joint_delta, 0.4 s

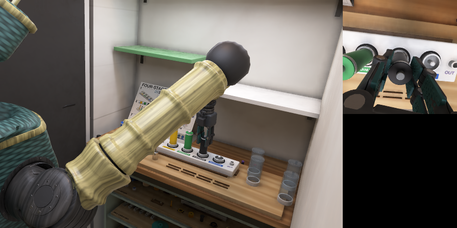R joints 137 30 25 89 -49 -57 41, 847 -321 952, 11 -3 -99, -25 -97 0, 33. Torso joints 522. Base. Camera -314 -626 1479, 87 36 -33, 41 -91 9

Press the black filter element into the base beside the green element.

R504501497505497507503511 B500500500
